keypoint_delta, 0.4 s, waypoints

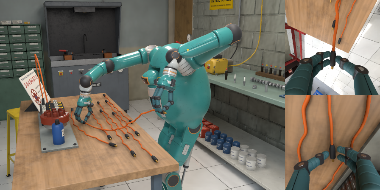R -356 570 1673, -13 99 5, -69 -6 -72, 19, tips 0 -17 144, 12 19 145, -12 19 145. L 74 373 1220, -26 91 -33, 76 40 51, 10, tips 0 15 145, 12 -12 147, -12 -12 146. Base. Camera 595, 0 25 97, 100 1 0

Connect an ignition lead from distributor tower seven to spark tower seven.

R500511500505500505495500495t500495502i500502502m500502502 L500499500492497496507505506t500481491i500518492m500516493 B500500500
